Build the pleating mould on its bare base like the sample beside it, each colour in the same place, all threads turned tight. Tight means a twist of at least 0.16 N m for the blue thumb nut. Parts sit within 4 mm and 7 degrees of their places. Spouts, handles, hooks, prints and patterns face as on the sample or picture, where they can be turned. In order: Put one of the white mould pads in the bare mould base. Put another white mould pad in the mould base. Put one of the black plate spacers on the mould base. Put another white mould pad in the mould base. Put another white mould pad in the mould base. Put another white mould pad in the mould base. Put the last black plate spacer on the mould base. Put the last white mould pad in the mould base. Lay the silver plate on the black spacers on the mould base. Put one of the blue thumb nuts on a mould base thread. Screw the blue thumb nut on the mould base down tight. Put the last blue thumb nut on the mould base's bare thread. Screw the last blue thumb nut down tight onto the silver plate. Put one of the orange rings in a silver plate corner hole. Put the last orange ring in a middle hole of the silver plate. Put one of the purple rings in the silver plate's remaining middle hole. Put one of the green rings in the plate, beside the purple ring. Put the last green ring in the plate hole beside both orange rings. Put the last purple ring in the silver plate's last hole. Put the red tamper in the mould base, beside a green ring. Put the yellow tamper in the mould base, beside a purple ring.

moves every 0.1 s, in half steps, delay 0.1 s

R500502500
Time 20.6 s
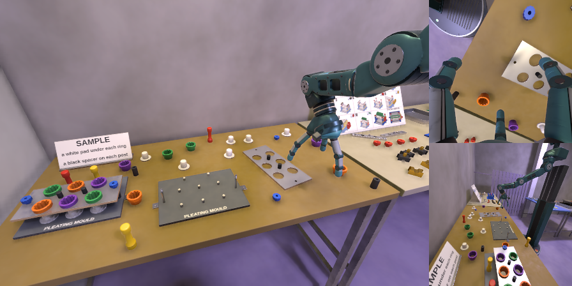C530 R582597390500600500463500593147t500416653i573542653m427542653e586515346

B503500501
B511500504
B523500508
B535500513
B545501517
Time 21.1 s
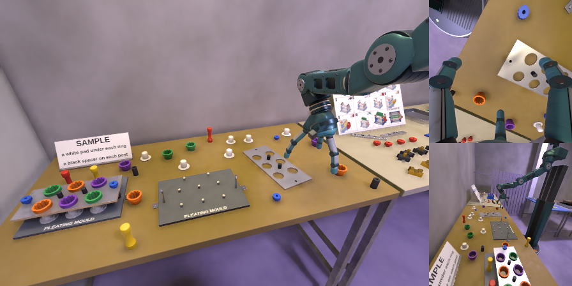C530 R577596396500600501462499592147t500416653i573542653m427542653e582516353

B554501521
R495506504 B561501522
B567501523
B570502525
B570502526
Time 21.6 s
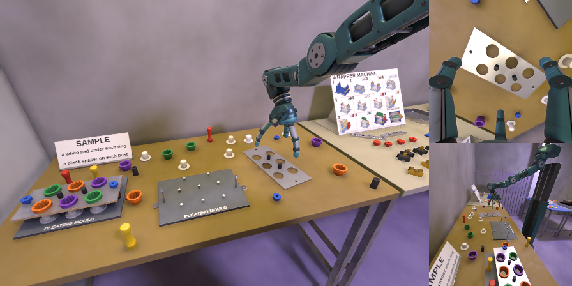C530 R552597423500600500454500589147t500416653i573542653m427542653e561515380

B569502524
B566501522
B560501521
B553501519
B544501517
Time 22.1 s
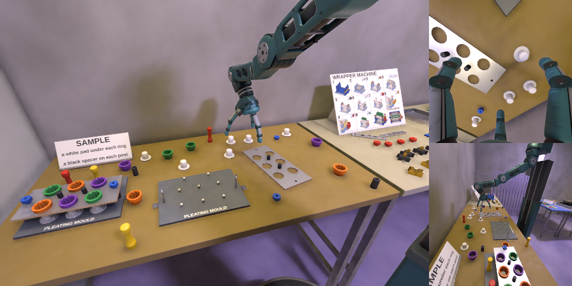C530 R526597448500600500447500585147t500416653i573542653m427542653e538515406

B534501512
B523500508
B511500503
R504498498
hold
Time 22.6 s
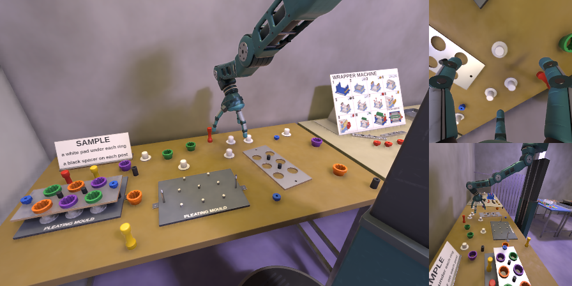C530 R517597456500600500445500583147t500416653i573542653m427542653e531515414

hold
hold
hold
hold
Rt500497499i503502499m497502499
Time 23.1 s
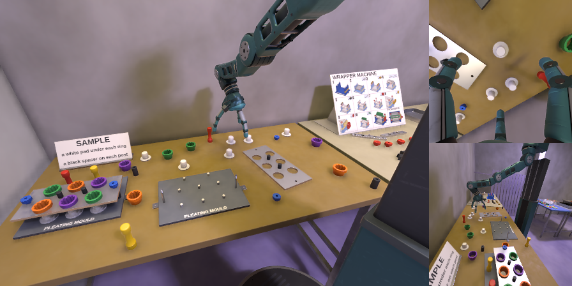C530 R517597456500600500445500583147t500416653i573542653m427542653e531515414

Rt500489494i509505495m491505495
Rt500481488i516510489m484510489
Rt500479484i519511486m481511486
Rt500484488
Rt500493493
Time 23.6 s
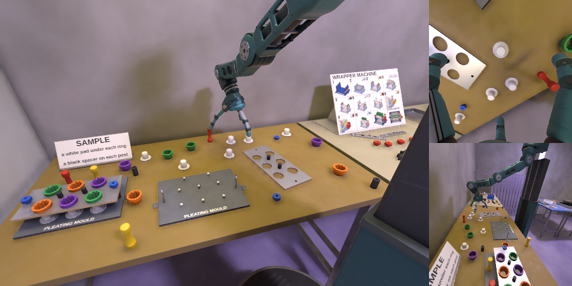C530 R517597455500600500445500583147t500393637i591553640m409553640e531515414

hold
hold
R499502504502496501500t500505504i499499500m501499500
R497502508504490501500t500510509i493496504m507496504
R489500514506472502500t500513510i489494507m511494507
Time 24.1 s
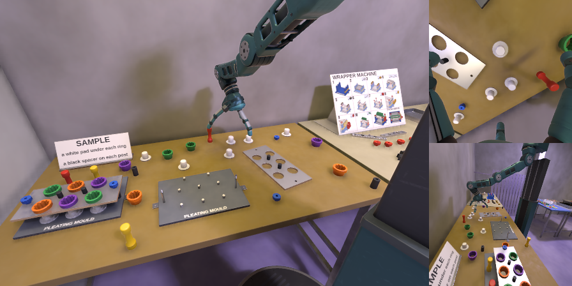C530 R517597456499600501443499582147t500394637i593554638m407554638e531515414

R484498518506450502500t500511509i489494508m511494508
R481488515503426500500t500511507i491495507m509495507
R481482505498406496500t500509506i490494508m510494508
R478478493496394495500t500509505i490494507m510494507
R473478482496388495500t500508503i489494505m511494505
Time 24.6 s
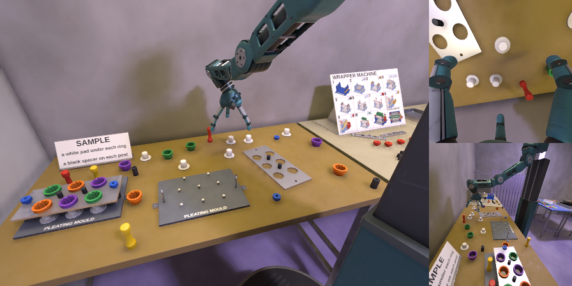C530 R512593459499600501404498527147t500412651i577545650m423545650e527522406

R470478470497386498500t500507502i488493503m512493503
R470478460498386499500t500506501i490494501m510494501
R470480447500394500500t500504500i490494500m510494500
R471480435500404500500t500505500i492495500m508495500
R478480423500426500500t500508500i497498500m503498500
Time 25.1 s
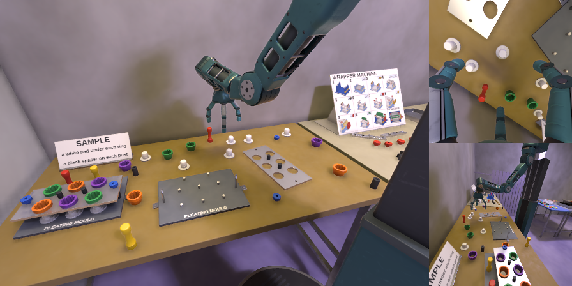C530 R505587448500600499422500438129t500422653i561535653m439535653e530539385

R490480417500448500500t500510500i497498500m503498500
R499484422500472500500t500504501i496497501m504497501
R505488434499488502500t500512502i478487500m522487500
R506492456t500500499i500500499m500500499
R505496476t500501499i502501499m498501499
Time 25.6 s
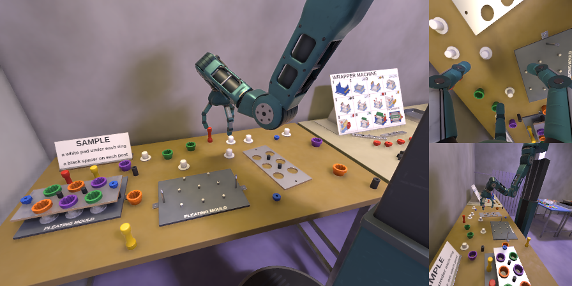C530 R504583431500600500440500420102t500434654i549528654m451528654e536546371

R503500492t500497498i511506499m489506499
hold
hold
R500502500
hold
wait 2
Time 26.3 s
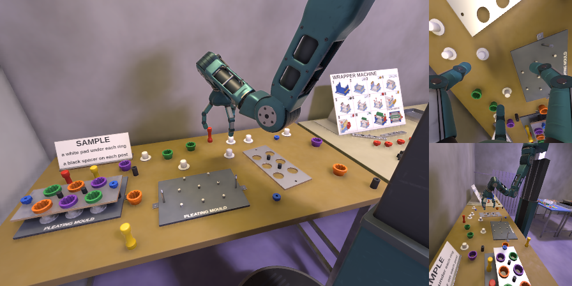C530 R505582429500600499440499420117t500433652i558533653m442533653e537547370

hold
hold
R500504500
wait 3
Rt500509500i495497500m505497500
Rt500515500i491495500m509495500
Rt500514500i490494500m510494500
Rt500507500i490494500m510494500
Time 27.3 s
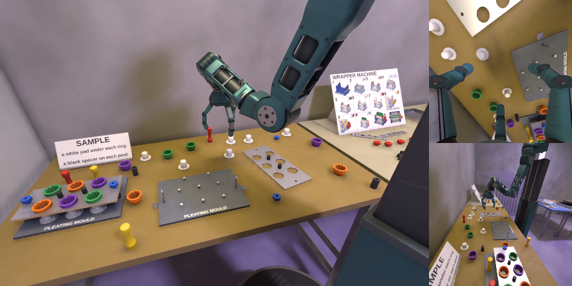C530 R505583429500600499440499420101t500443652i552530653m448530653e537547370

Rt500502500i490494500m510494500
Rt500502500i490494500m510494500
Rt500504500i490494500m510494500
Rt500508500i490494500m510494500
Rt500512500i490494500m510494500
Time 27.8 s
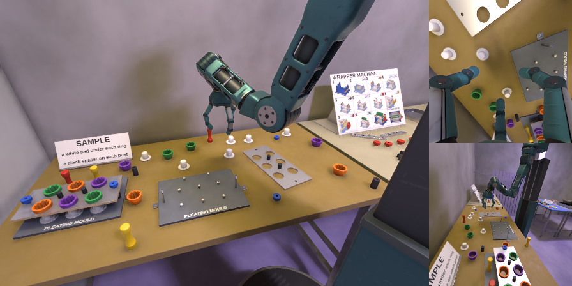C530 R505583429500600499440499420078t500449652i539523653m461523653e537547370

Rt500512500i495497500m505497500
Rt500512500i495497500m505497500
Rt500504499i494496498m506496498
Rt500513496i479488492m521488492
Rt500503500i499499500m501499500
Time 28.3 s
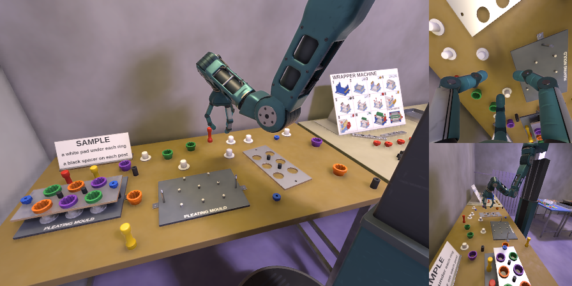C530 R505583429500600499440499420051t500465652i529517652m471517652e537547370

Rt500511497i490494496m510494496
Rt500497502i510506504m490506504
R502508501
R502516504
R504536511
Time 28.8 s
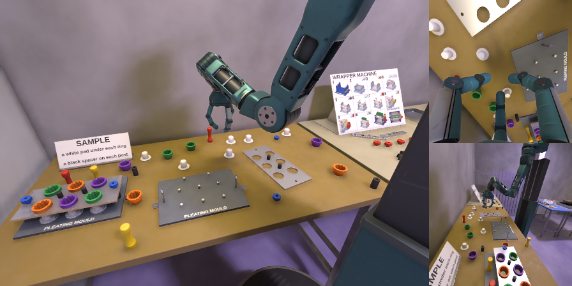C530 R505583429500600499440499420044t500469652i526515652m474515652e537547369

R510558523501498498500
R517578538501496498500
R522592550502494501500
R524594554502494501500
R524586551502494501500
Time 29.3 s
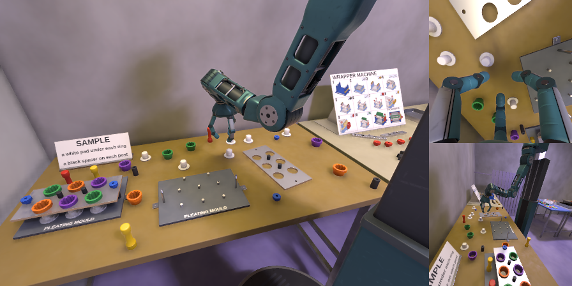C530 R508598436500600499442500419048t500468652i528516652m472516652e539547371

R518566542
R512542527502498501500
R506522515
hold
hold
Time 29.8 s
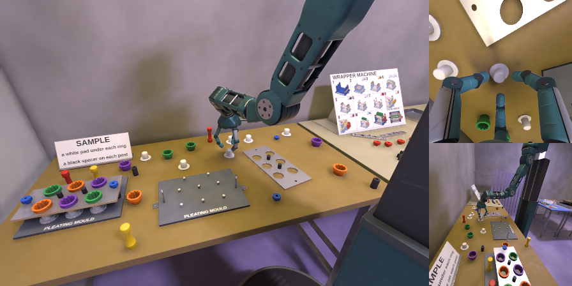C530 R512613445500600499445499417048t500468652i528516652m472516652e539545376

R500502500
hold
hold
R500508500t500504500i496497500m504497500
R500518500
R499532502t500504500
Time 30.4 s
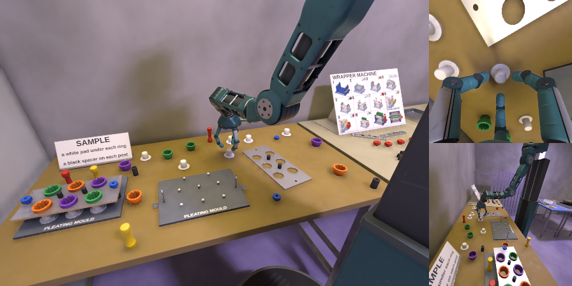C530 R512614445500600500444500417044t500470652i527515653m473515653e539545376

R499542502t500504500i495497500m504497500
R500538500t500504500m504497500
R500526500t500504500i496497500m504497500
Rt500504500i495497500m505497500
Rt500504500m504497500
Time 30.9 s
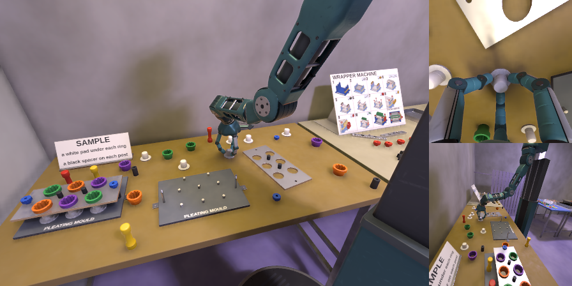C530 R512621445500600500445500417032t500475652i521512653m479512653e537544378

R500502500t500504500i495497500m505497500
Rt500504501i495497500m505497500
Rt500502500i499500499m500500499
Rt500505497i491495495m509495495
Rt500512494i483490490m517490490
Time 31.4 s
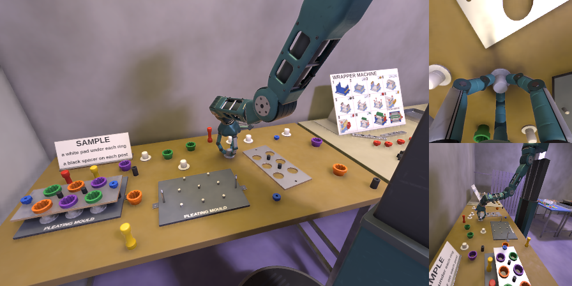C530 R512621445500600500445500417024t500479653i518510653m482510653e537544378

Rt500516491i477487486m523487486
hold
Ri479488487
Rt500515493
R500498500
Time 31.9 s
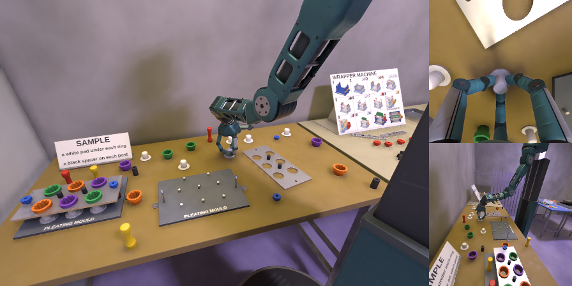C530 R512622445500600500445500417021t500481651i516509652m483510652e537544378

R500492497
R497480488
R492472474
R485470443
R479472416
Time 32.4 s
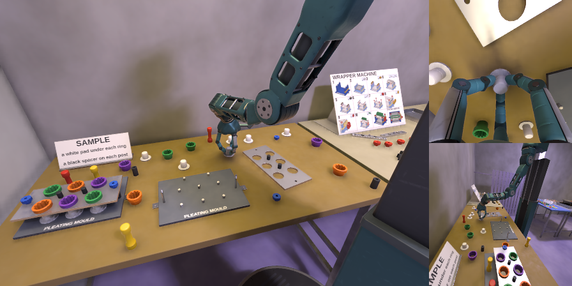C530 R511617442500600500444500417021t500481651i516509652m483510652e539547373

R472484388
R466494373
R465502365498498499500
R465504371
R471506387
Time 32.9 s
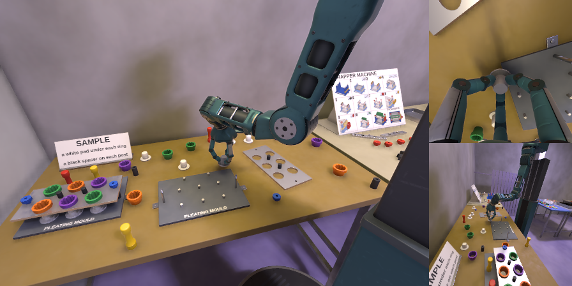C530 R504613415500600501445501417021t500481651i516509652m483510652e545551358

R476506409
R485504441
R490504467
R495504486
hold
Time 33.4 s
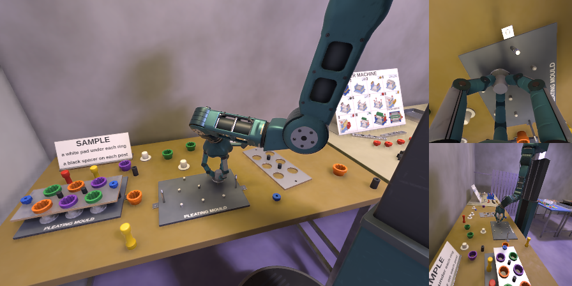C530 R499614394500600500445500416021t500481651i516509652m483510652e549552352

hold
hold
hold
R500504500
R498508499
R498512499
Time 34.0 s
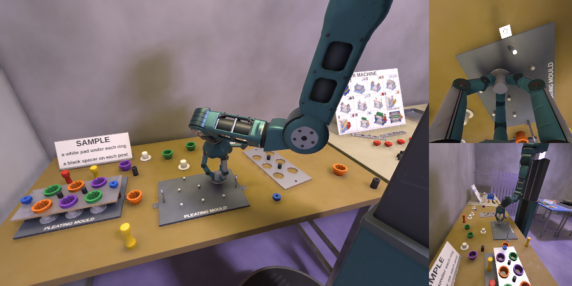C530 R499614394500600500445500416021t500481651i516509652m483510652e549552352

R498514499
R500514500
R500514500
R500514500
R500514500
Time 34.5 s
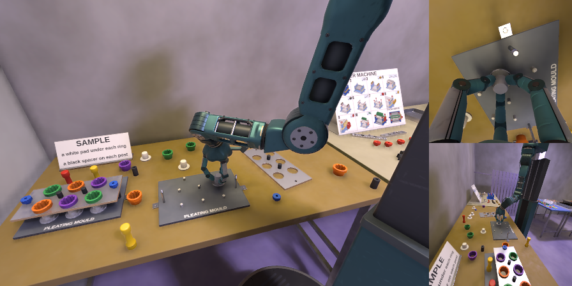C530 R499617394500600500445500416021t500481651i516509652m483510652e549552352

R500514500
R500512500
R500510500
hold
hold
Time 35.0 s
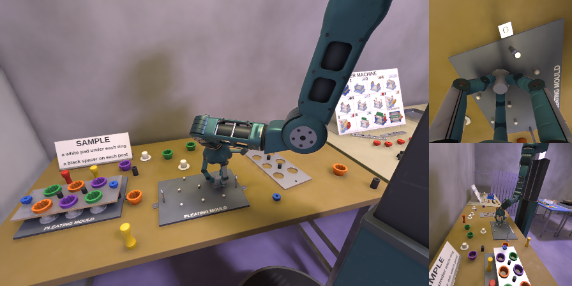C530 R499619394500600500445500416021t500481651i516509652m484509652e548552352

R500504500t500510496i486493493m514492493
R500502500t500502499i496498499m504498499
Rt500499500i501500500m499500500
Rt500499500i501501500m499501500
Rt500498500i501501500m499501500
Rt500498500i502501500m498501500
Rt500492500i507504500m493504500
R499500502t500490501i510506500m490506500
R499494502m492505500
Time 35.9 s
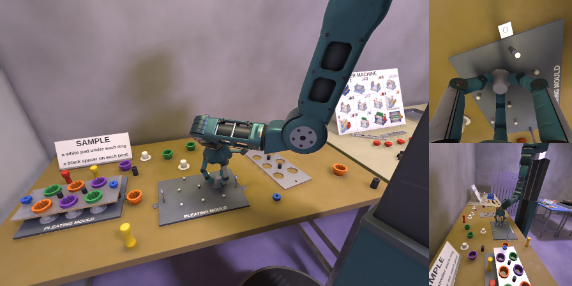C530 R499619394500600500445500416037t500472652i523513652m477514652e548552352

R499476502i505503500
R496452505500498500500t500498500
R483440515500488500500
R465440529500476500500
R442454549500460500500
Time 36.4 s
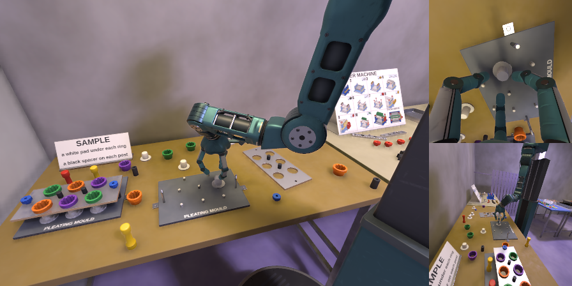C530 R495608397500600500452500412048t500468653i528516653m472516652e546551353

R421476571500446500500
R406498584500434500500
R396512590502430501500
R403526584502432501500
R414538573502442501500
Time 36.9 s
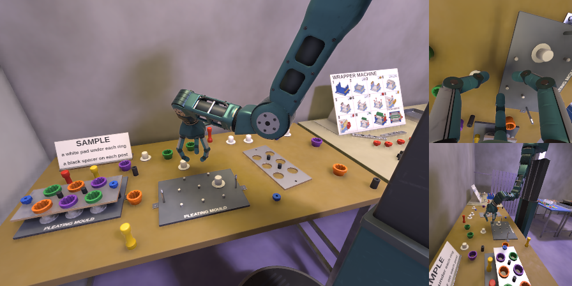C530 R472607417501600500505500400048t500467652i528516653m472516652e529546365

R438540556500456503500
R459532534500472503500
R479522517500486503500
R492512504502494501500
R500506500
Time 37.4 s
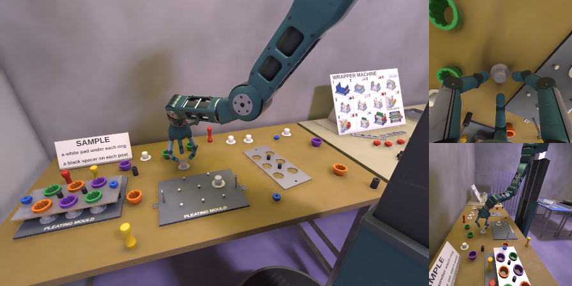C530 R462613426500600500528500404048t500467652i528516653m472516652e521540373

hold
hold
hold
R500510500t500505500i496497500m504497500
R500518500
R500532500499500502500t500505500
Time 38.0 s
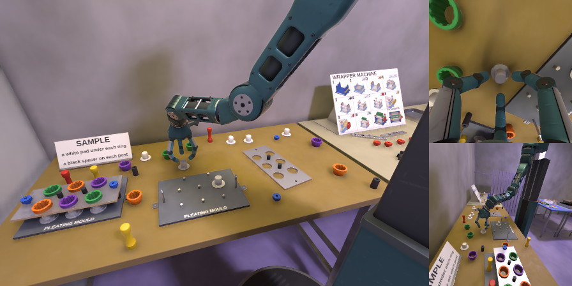C530 R463614425501600500528500404044t500470653i527515653m473515652e520540373

R498544499t500505500i496497500m504497500
R500540500t500505500i496497500m504497500
R500526500t500505500i496497500m504497500
R500512500t500505500i495497500m504497500
Rt500505500i495497500m504497500
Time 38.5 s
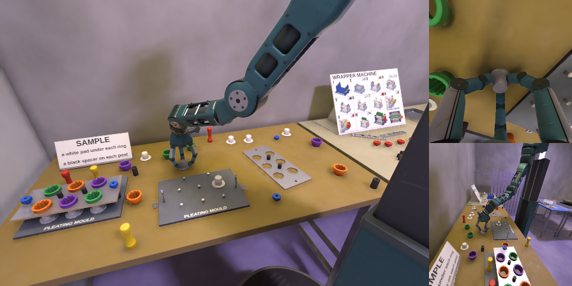C530 R463622425500600500528500404030t500477652i521512653m479512653e518538375

Rt500505500i495497500m504497500
R500502500t500501500i495497500m502499500
Rt500504498i495497497m505497497
Rt500510495i487493493m514492493
Rt500517491i480489487m521488487
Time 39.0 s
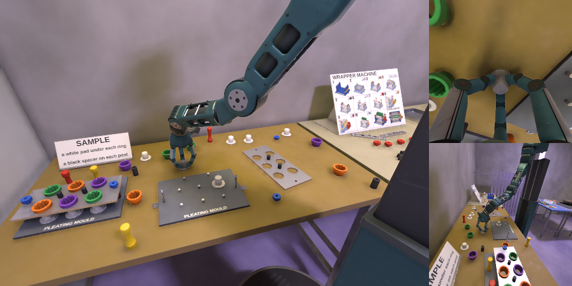C530 R463622425500600500528500404022t500481652i516510652m482510652e518538375

Rt500517491i479488487m522487487
hold
Rt500516492
hold
R501496498
R502486494
R510468480
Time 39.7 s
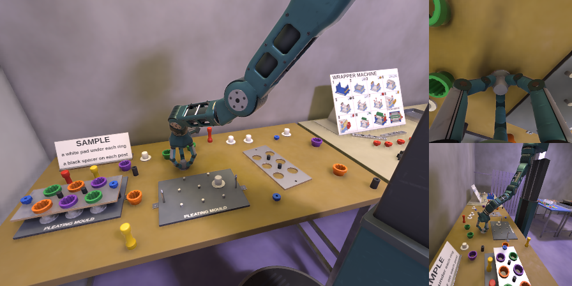C530 R463621425500600500528500404021t500482652i516509652m483510652e519539374

R522454461
R537456432
R548468411
R557488395
R557502392
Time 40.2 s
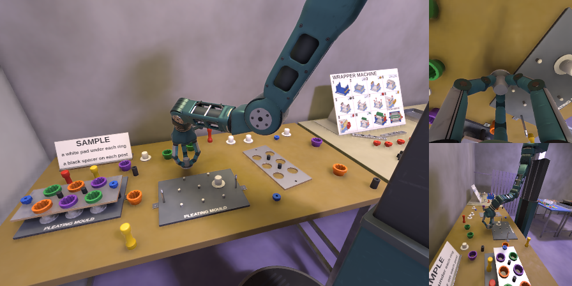C530 R471611410499600500528500404021t500482652i516509652m483510652e536549360

R550514405
R541520423
R528520451
R516516472
hold
